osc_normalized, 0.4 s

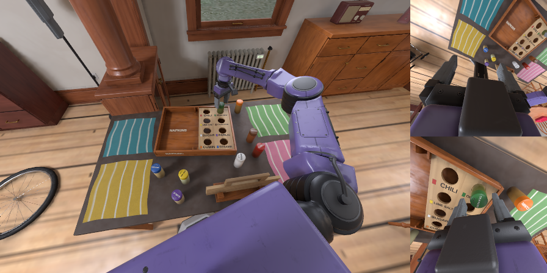R 623 -371 109, 1 0 -100, 25 -97 0, 60. L 535 149 541, 0 0 -100, 0 -100 0, 94. Base. Head -25 55. Camera 116 -31 640, 52 -24 -82, -42 -91 0

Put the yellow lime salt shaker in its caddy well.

[0.000, 0.000, 0.114, 0.000, 0.000, 0.000, -0.28, 0.000, 0.000, 0.000, 0.000, 0.000, 0.000, -1.00, 0.000, 0.000, 0.000, 0.000, 0.000]
